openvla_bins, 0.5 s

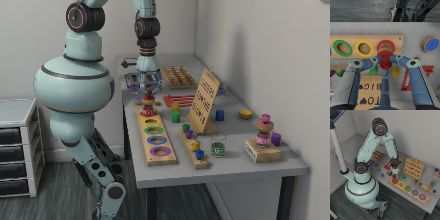R -66 -71 1489, 0 93 37, 36 -34 87, 20, tips 0 -17 145, 16 10 146, -16 10 146. Base. Camera 594, 1 -93 -37

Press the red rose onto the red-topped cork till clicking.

128 135 131 128 128 128 10 128 128 128 128 128 128 128 128 128 128 128 128
